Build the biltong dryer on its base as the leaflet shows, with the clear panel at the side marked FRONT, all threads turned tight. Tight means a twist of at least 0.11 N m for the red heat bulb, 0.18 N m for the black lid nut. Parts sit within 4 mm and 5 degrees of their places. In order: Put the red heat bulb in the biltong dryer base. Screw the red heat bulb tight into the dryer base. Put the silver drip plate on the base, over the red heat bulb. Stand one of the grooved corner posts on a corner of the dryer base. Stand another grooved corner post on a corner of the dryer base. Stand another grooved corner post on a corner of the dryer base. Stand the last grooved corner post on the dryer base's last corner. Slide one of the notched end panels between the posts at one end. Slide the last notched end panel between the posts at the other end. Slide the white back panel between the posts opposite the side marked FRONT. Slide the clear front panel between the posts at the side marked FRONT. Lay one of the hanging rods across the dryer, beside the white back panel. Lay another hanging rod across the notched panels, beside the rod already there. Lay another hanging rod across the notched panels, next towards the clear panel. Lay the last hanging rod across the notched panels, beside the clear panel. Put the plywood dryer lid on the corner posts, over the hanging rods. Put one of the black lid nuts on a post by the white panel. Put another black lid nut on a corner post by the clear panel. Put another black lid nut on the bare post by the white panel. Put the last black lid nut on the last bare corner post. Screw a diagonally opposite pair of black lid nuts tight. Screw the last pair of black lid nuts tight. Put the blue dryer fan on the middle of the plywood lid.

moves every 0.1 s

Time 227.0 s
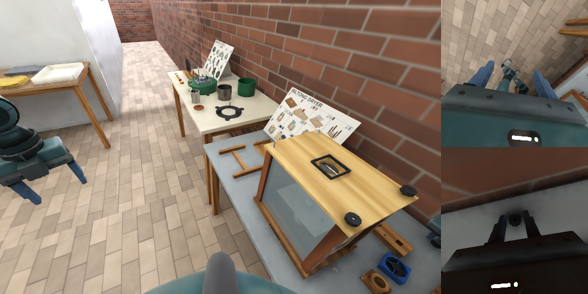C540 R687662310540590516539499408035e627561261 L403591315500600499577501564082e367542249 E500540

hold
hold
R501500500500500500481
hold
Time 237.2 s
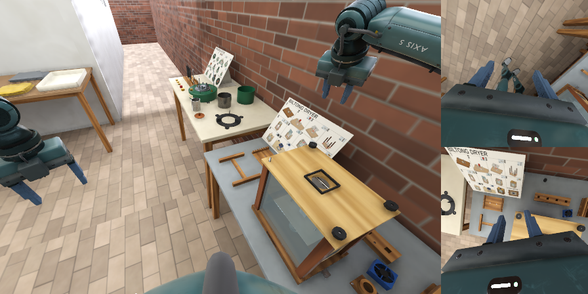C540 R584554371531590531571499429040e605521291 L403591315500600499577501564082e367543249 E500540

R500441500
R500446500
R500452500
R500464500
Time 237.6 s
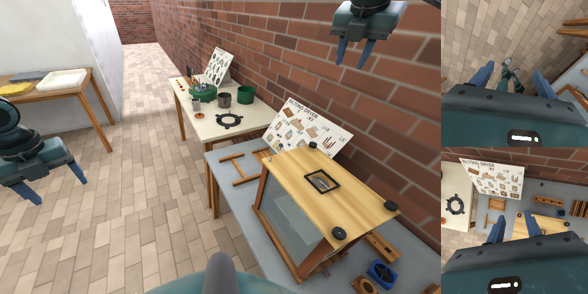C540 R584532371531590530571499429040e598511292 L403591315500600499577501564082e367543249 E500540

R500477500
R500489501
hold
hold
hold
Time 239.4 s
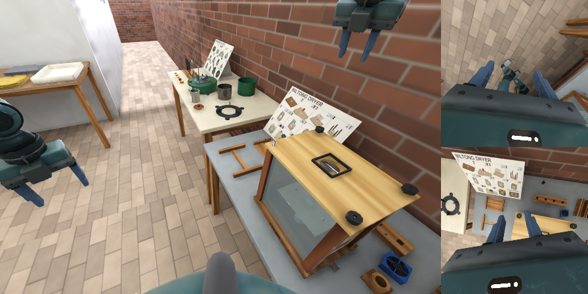C540 R584530372532590530571499429040e596508292 L403594315500600499577501564082e367543249 E500540

R500518500e500518500 L500518500e500518500
R500518500e499518500 L500517500e500518500
R500519500e500519500 L500519500e500519500
R500518500e499519500 L500519500e500519500
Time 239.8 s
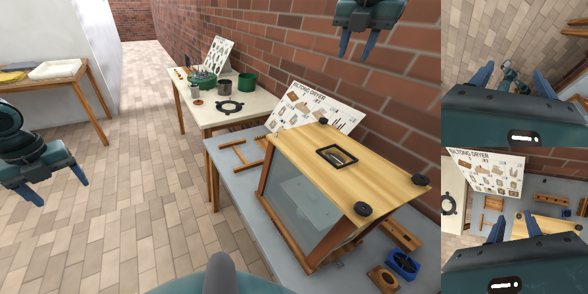C540 R584529372532590530571499429040e596508292 L403593315500600499577501564082e367543249 E500540

R500519500e500519500 L500520500e500520500
R500520500e500519500 L500519500e500520500
R500519500e500519500 L500519500e500519500
R500518500e500519500 L500518500e500519500
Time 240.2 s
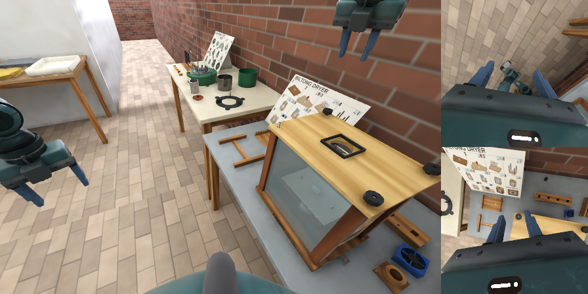C540 R584529372532590530571499429040e596507292 L403593315500600499577501564082e367542249 E500540

R500518500e500518500 L500518500e500518500
R500519500e500518500 L500518500e500518500
R500519500e500519500 L500519500e500519500
R500518500e499519500 L500519500e500519500
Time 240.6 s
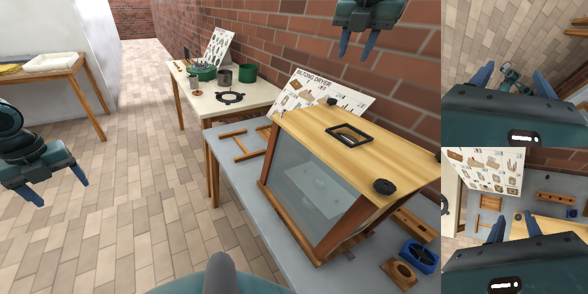C540 R584529372532590530571499429040e596508292 L403593315500600499577501564082e367544249 E500540

R500520500e500520500 L500520500e500520500
R500519500e500519500 L500519500e500520500
R500519500e500519500 L500519500e500519500
R500519500e500519500 L500519500e500519500
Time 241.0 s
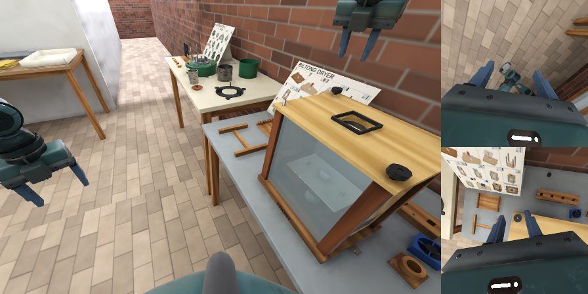C540 R584529372532590530571499429040e596507292 L403593315500600499577501564082e367542249 E500540

R500519500e500519500 L500519500e500519500
R500518500e500519500 L500518500e500518500
R500517500e499518500 L500516500e500518500
R500514500e497516500 L500514500e500519500
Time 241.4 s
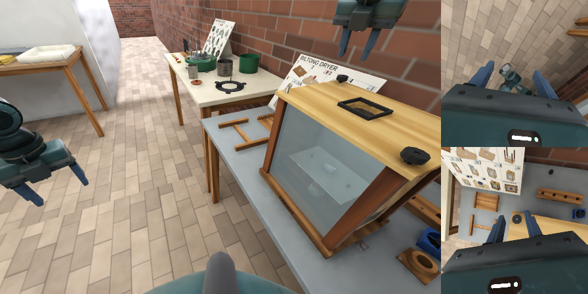C540 R584529372532590530571499429040e596507292 L403592315500600499577501564082e367542249 E500540

R500509500e497512500 L499509500e500514500
L500505500
R500501500
hold
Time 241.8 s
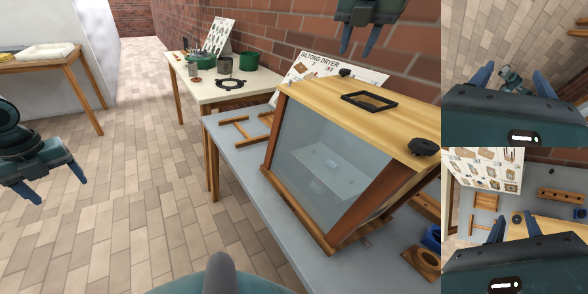C540 R584527372532590530571499429040e595507292 L403591315500600499577501564082e367543249 E500540

L500501500
hold
R501500500
R510501498501500499500
R523501496501499499500
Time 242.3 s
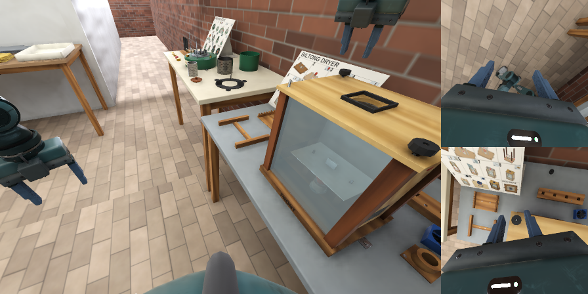C540 R586528371532590531571499429040e597508291 L403592315500600499577501564082e367543249 E500540

R538501494502498499500
R550502492503497498500
R557502490503496497500
R559502490503496497500
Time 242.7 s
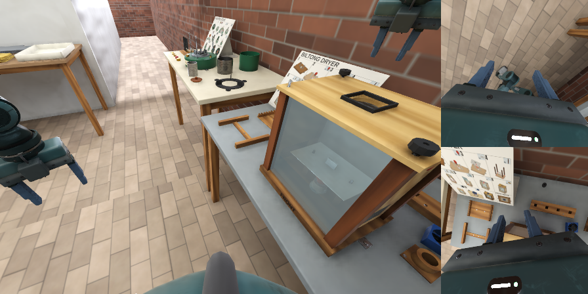C540 R603528369533588535573499432040e609511283 L403592315500600499577501564082e367543249 E500540

R558505491503496497500
R558508491503496497500
R555516491503497497500
R552525491503498498500
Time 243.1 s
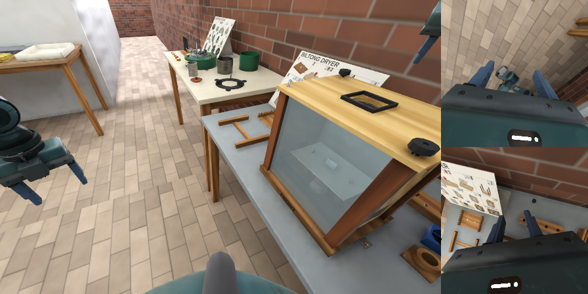C540 R631532364535584541577499437040e619517273 L403592315500600499577501564082e367543249 E500540

R545535493502498498500
R537543494502498499500
R528551495
R520555496
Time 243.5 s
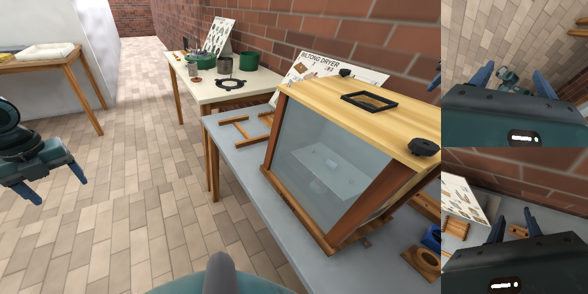C540 R647547361535583544579500439040e627527265 L403592315500600499577501564082e367543249 E500540

R515557498
R513558498500500499500
R512558498
R512557498e502510495
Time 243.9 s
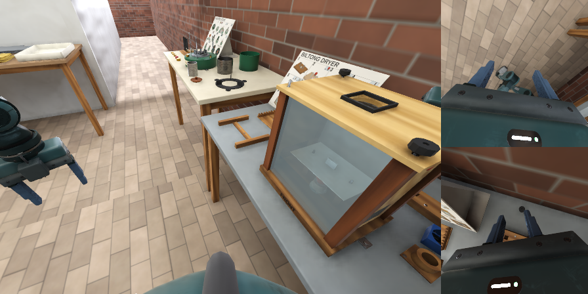C540 R654576360535582544579499439040e630535260 L403591315500600499577501564082e367543249 E500540

R511554498
R510547498
R508538498
R505526499
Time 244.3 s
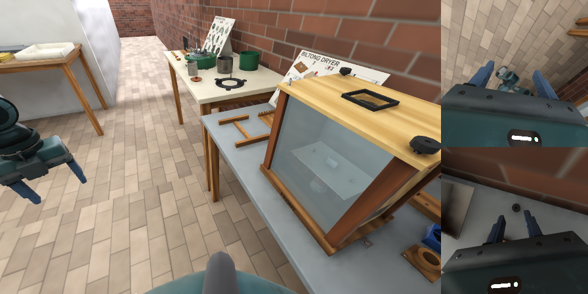C540 R658596359535583544579499439040e630538260 L403591315500600499577500564082e367543249 E500540

R503514499
R501505500
hold
hold
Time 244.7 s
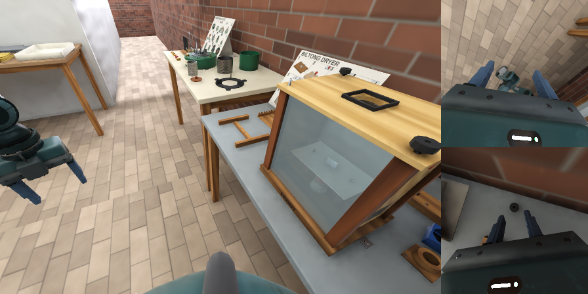C540 R659600359535583544579499439040e630540261 L403591315500600499577501564082e367543249 E500540

hold
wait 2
R504510506
R509521512
R511527516
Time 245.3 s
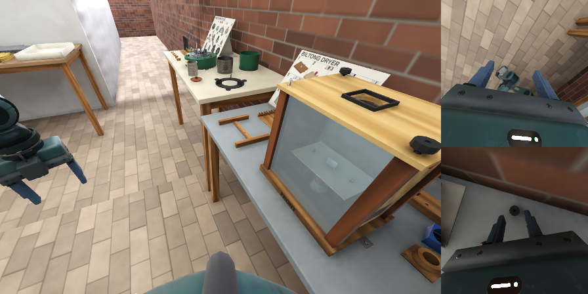C540 R662606362535583544579499439040e628541265 L403591315500600499577501564082e367543249 E500540

R511526516500500500496
R509522513
R507517509
R504509504
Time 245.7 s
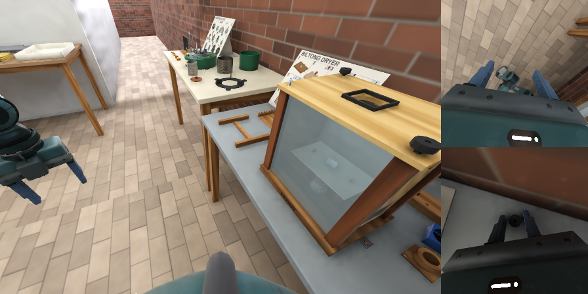C540 R665615367535583544579499439036e623546274 L403591315500600499577501564082e367543249 E500540

hold
hold
R500500500500500500480
hold
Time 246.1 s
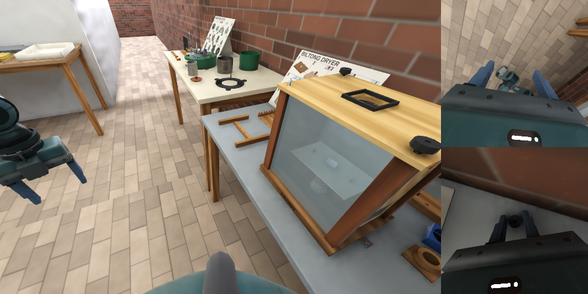C540 R665615367535583544580499439028e622547275 L403591315500600499577501564082e367543249 E500540

hold
hold
hold
hold
R500486500
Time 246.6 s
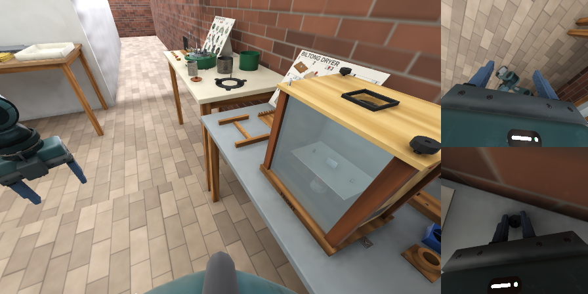C540 R665614367535583544580499439024e622547275 L403591315500600499577501564082e367543249 E500540

R499470500
R493456499500498500500
R485449499500496500500
R479445498500495500500
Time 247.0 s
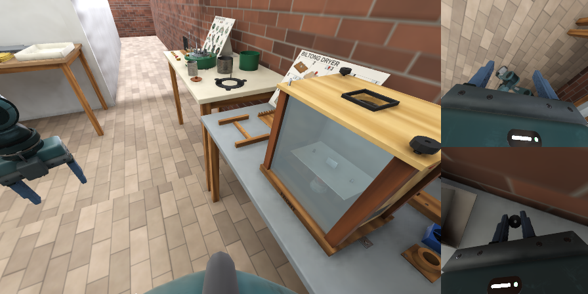C540 R661594367533582546582499442024e626540270 L403591315500600499577501564082e367543249 E500540

R475445497500494500500
R473446497500493500500
R472446498499493501500e501481493
R472446498499493501500e500483496
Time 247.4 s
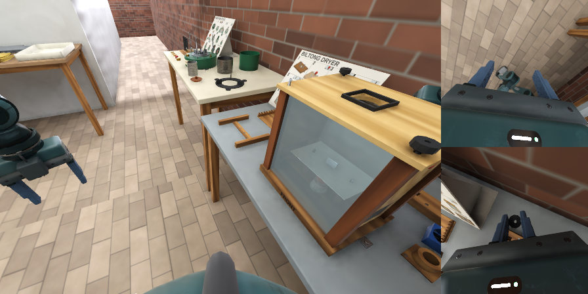C540 R649570366528583549587499451024e628533264 L403591315500600499577501564082e367543249 E500540

R471445498500493500500e499485498
R472447497500494500500e497485501
R472447498499493500500e494483505
R469446498499493500500
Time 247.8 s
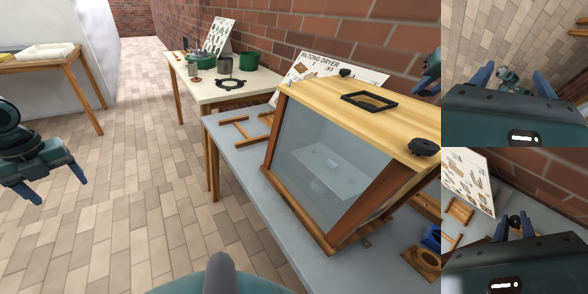C540 R637547365523583551592499460024e627526265 L403592315500600499577501564082e367543249 E500540

R466449497500493500500
R459459496500493500500
R451469495500492500500
R444480494500492500500
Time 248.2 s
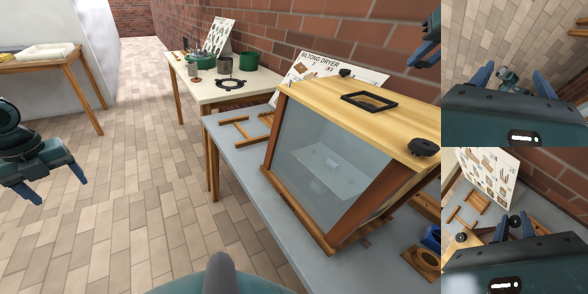C540 R617530363518582554596499471024e623519268 L403592315500600499577501564082e367543249 E500540

R440491493500493500500
R438497494500493500500e493491506
R438500494500493501500
R438500493499493501500
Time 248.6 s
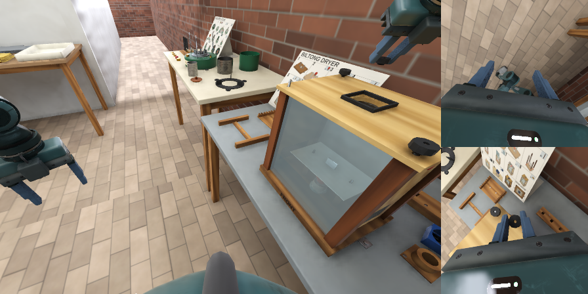C540 R594528360512582555598499479024e620516271 L403591315500600499577501564082e367543249 E500540

R440501493499493500500
R438500493500493500500
R439500494500493501500e482487516
R439500494500493501500
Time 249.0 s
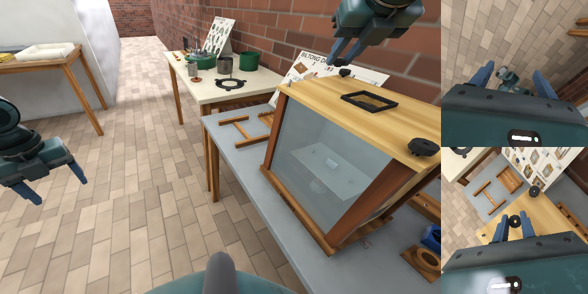C540 R567529357506583556599499490024e613511278 L403591315500600499577501564082e367543249 E500540

R441500493500493500500
R448501494500494500500
R459501495500495500500
R474506497
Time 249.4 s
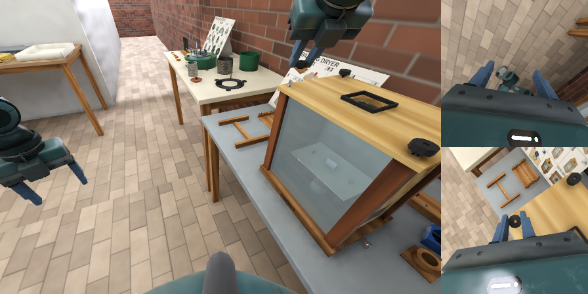C540 R543529354501583556600499499024e604507285 L403592315500600499577501564082e367543249 E500540

R487510499500498501500
R496508500
hold
hold
R500500500
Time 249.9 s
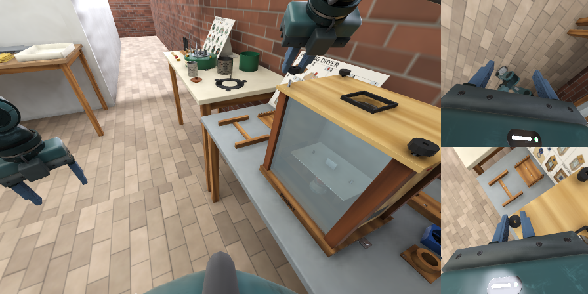C540 R541532354500583556600500500024e603508286 L403592315500600499577501564082e367543249 E500540

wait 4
R500501500
R500503501
R500505501
R500506501
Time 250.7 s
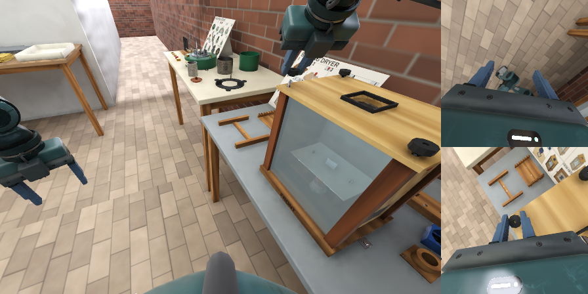C540 R541533355500583556600500500024e603508286 L403592315500600499577501564082e367543249 E500540

R500505501
R500505500
R500504500
R500503500
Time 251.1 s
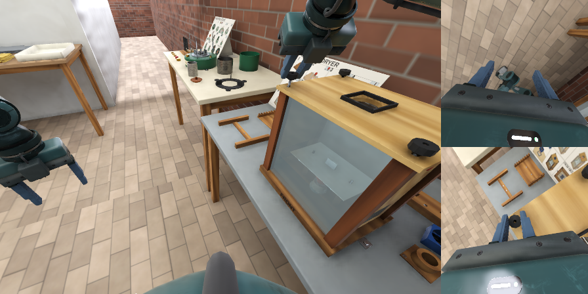C540 R541535355500583556600500500024e604509286 L403592315500600499577501564082e367543249 E500540

R500503500
R500504500
R500504500
R500499500
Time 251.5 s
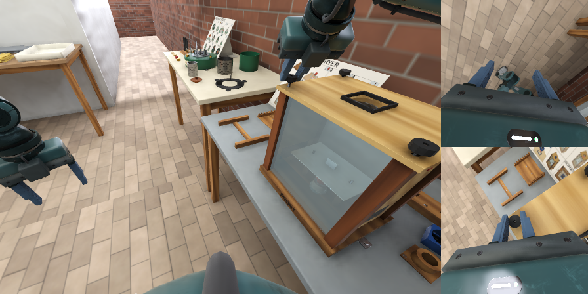C540 R541537355500583556600500500024e604510287 L403592315500600499577501564082e367543249 E500540

hold
hold
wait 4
R500499501
R500499502
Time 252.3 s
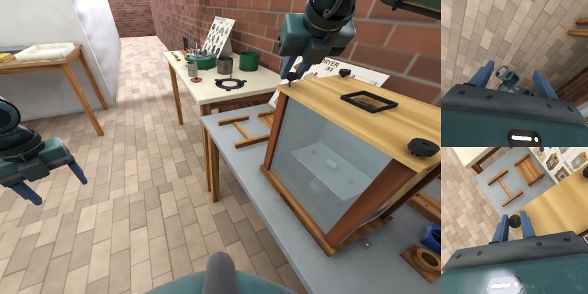C540 R541536355500583556600500500024e604509287 L403592315500600499577501564082e367543249 E500540

hold
R500502500
R500503500
R500504500
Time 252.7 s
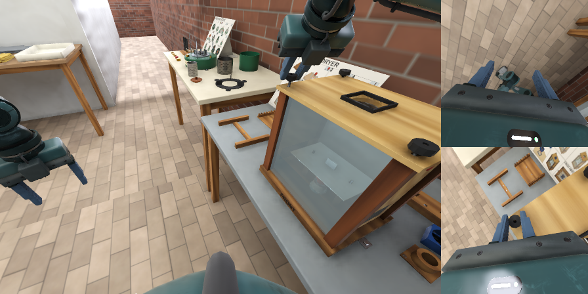C540 R541536355500583556600500500024e604510287 L403592315500600499577501564082e367543249 E500540

R500505500
R501506500
R501506500
R500505500
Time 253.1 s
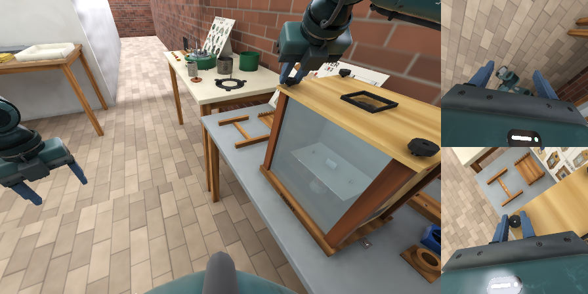C540 R541539355500583556600500500024e604511287 L403592315500600499577501564082e367543249 E500540

hold
hold
R500500500
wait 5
R500500501500500500516
hold
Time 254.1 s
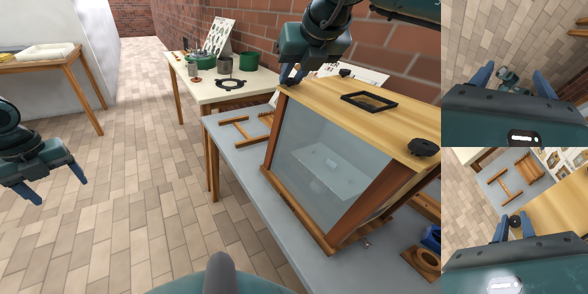C540 R541539355500583556600500500028e604511287 L403592315500600499577501564082e367543249 E500540

hold
hold
hold
hold
R501488499
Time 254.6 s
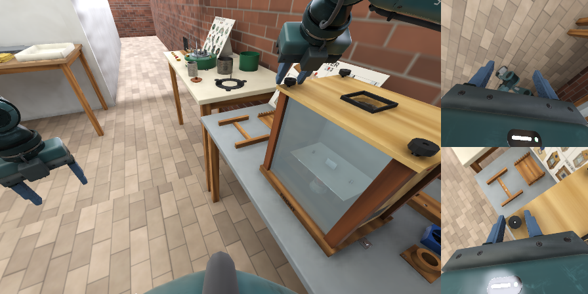C540 R541539355500583556600500500040e604511287 L403592315500600499577501564082e367543249 E500540

R503477498499501500504
R510474493497503500500
R519478487494505500500
R532487478491508501500
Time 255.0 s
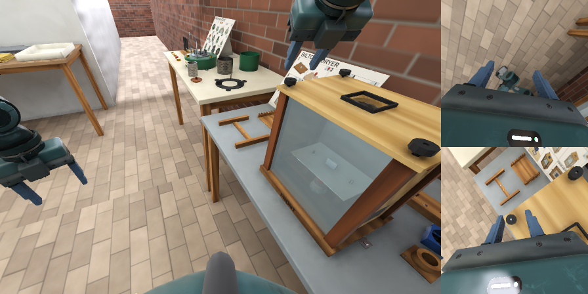C540 R546529352502585552600500496044e604507285 L403592315500600499577501564082e367543249 E500540

R542496471488510501500
R546502467486511501500
R547503466485512502500e522504477
R547503465485512503500e522499471
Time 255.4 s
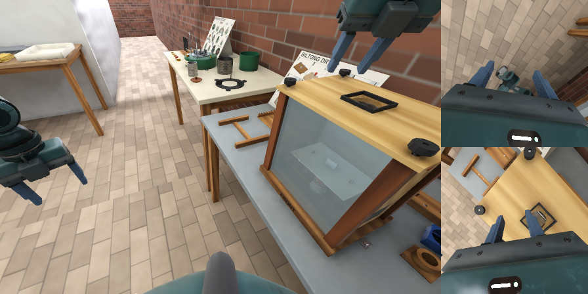C540 R562528341507593537598500482044e613509276 L403592315500600499577501564082e367543249 E500540

R547502465486512503500e520496467
R547502465486512504500e518496466
R546502466486512505500e516498467
R541502470487511505500e513502473
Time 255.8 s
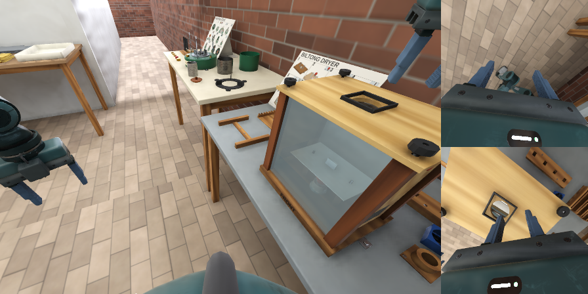C540 R585529324505599513593500462044e622508261 L403592315500600499577501564082e367543249 E500540

R535501474489509504500e510504479
R526501480492507503500e506500483
R517500487495505502500e503496486
R508500494e501496493
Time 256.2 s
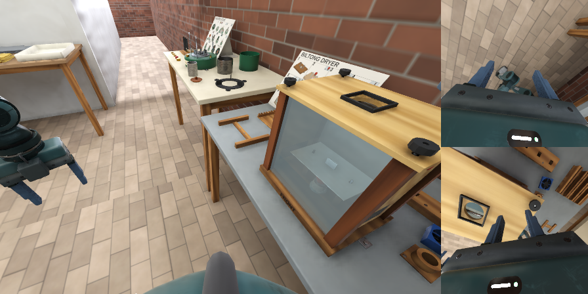C540 R597529315501600500588500452044e625508253 L403591315500600499577501564082e367543249 E500540

hold
hold
hold
hold
R500497500 L500497500
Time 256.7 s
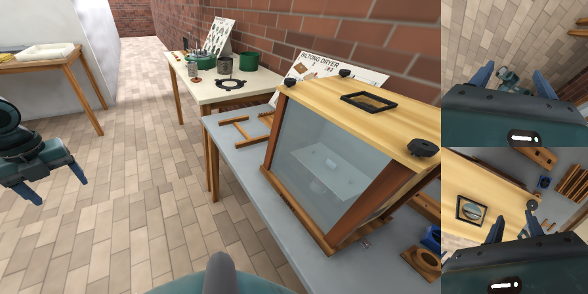C540 R598529314501600500588499452044e625508252 L403592315500600499577501564082e367543249 E500540

R500493500e499493500 L500493500e500494500
R500488500e500487500 L500488500e500488500
R500484500e500483500 L500484500e500483500
R500481500e500481501 L500481500e500481500
